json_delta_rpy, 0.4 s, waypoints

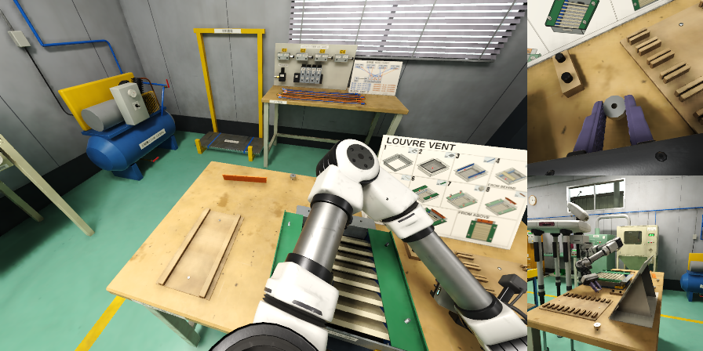R 455 -472 33, 67 -43 -61, -54 -84 1, 24. Base. Head 0 39. Camera 256 0 549, 78 0 -63, 0 -100 0

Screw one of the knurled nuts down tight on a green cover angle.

{"arm": {"position": {"x": 0.0, "y": 0.0, "z": -8.0}, "rotation": {"roll": 0.1, "pitch": 0.1, "yaw": 0.0}, "grip": 0.01}, "base": {"forward": 0.2, "left": 0.4, "turn_left": 0.0}}
